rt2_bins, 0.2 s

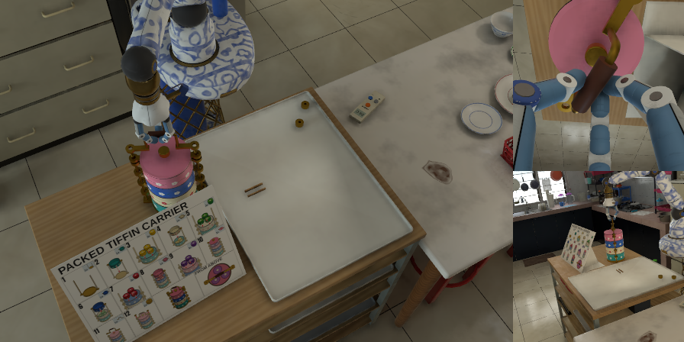R 460 -260 321, 1 0 -100, 91 -41 0, 13, tips 0 -21 148, 8 7 147, -9 7 147. Base. Camera 1308 -420 1419, -49 25 -84, 46 89 -1

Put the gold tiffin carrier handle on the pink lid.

0 129 127 120 127 123 128 255 128 128 128 128 128 128 128 128 128 128 128 128
